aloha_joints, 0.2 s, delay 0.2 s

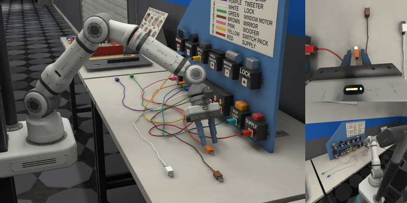R joints 35 37 83 -35 45 74, 564 -468 41, 3 -51 -86, -100 -4 -1, 30. Torso joints 365. Base. Camera 36 -1516 604, 29 90 -34, 95 -31 -1
[0.618, 0.643, 1.446, -0.604, 0.792, 1.289, 0.27, 0.365, 0.000, 0.000, 0.000]

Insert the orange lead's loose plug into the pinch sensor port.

[0.619, 0.659, 1.465, -0.621, 0.759, 1.307, 0.27, 0.365, 0.000, 0.000, 0.000]
